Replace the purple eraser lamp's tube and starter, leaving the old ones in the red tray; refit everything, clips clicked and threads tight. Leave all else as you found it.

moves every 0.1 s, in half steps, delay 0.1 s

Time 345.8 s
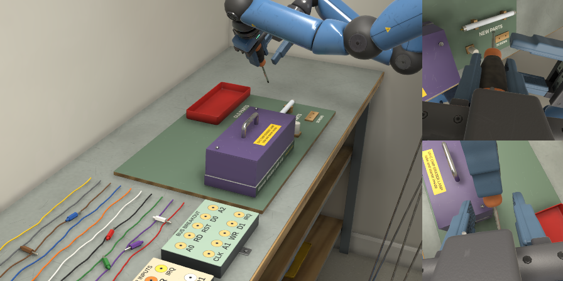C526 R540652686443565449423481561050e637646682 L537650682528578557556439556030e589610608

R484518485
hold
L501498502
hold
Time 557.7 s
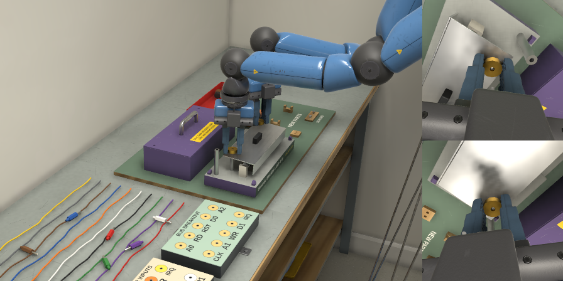C526 R538691666500600500406500467022e617642676 L519691623500600500401500515023e593620595

R500500500500614500500 L500500500500614500500
R500500500500614500500 L500500500500614500500
R500500500500614500500 L500500500500614500500
R500500500500614500500 L500500500500614500500
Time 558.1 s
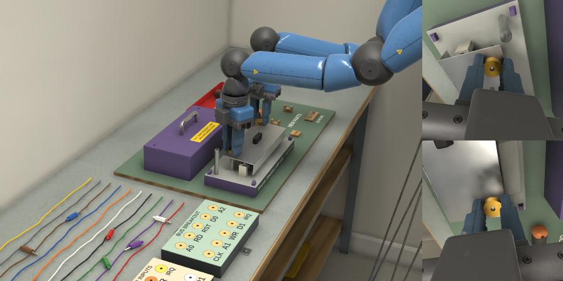C526 R538691666500600500414500551022e617642676 L519691623500600500448500586023e593620594

R500500500502612499500 L500500500500614500500
R500500500502612499500 L500500500500614500500
R500500500500614500500 L500500500500614500500
R500500500500614500500 L500500500500614500500
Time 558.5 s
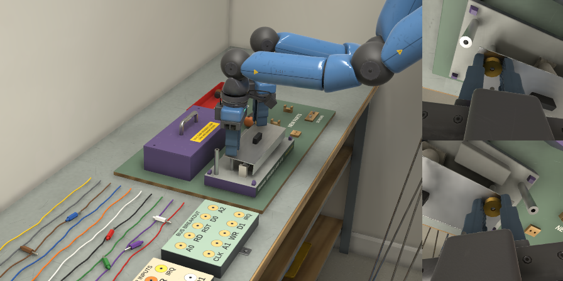C526 R538691666500600500484500599022e617642676 L519691623500600500532500595023e593620594

R500500500500614500500 L500500500500614500500
R500500500500614500500 L500500500499614498500
R500500500500614500500 L500500500499612498500
R500500500500614500500 L500500500500612500500
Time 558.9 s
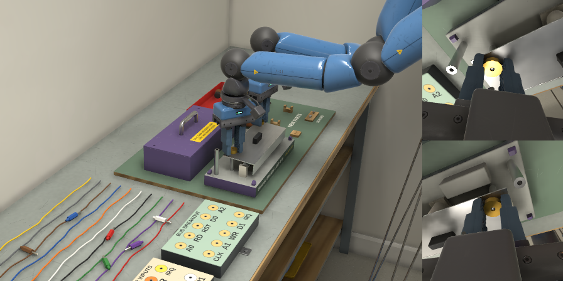C526 R538691666500600500565500576022e617642676 L519691623500600500593500536023e593620595

R500500500500614500500 L500500500502614499500
R500500500500614500500 L500500500502614499500
R500500500500614500500 L500500500500614500500
R500500500500612500500 L500498500500614500500
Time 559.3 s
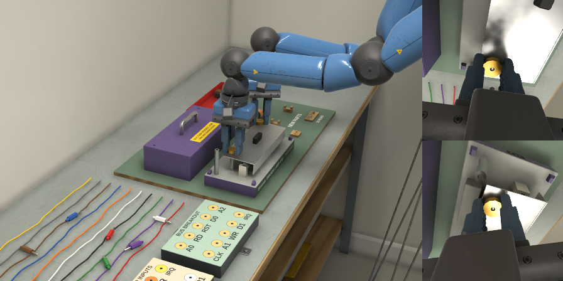C526 R538691666500600500600500498022e617642676 L519691623500600500588500452023e593620594

R500500500500586500500 L500498500500588500500
R500500500500542500500 L500498500500542500500
hold
hold
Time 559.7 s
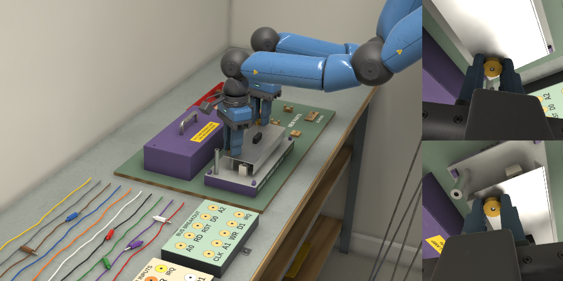C526 R538691666500600500581500441022e617643676 L519691623500600500543500410023e593620594

hold
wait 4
R500500500500500500511 L500496500500500500510
hold
hold
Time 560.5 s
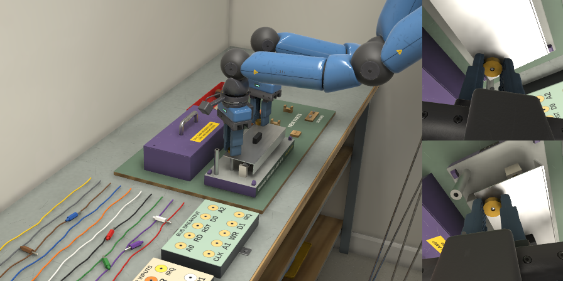C526 R538691666500600500581500441022e617643676 L519691623500600500543500410024e593620594

hold
hold
hold
R500500500500474500500 L500500500500474500500
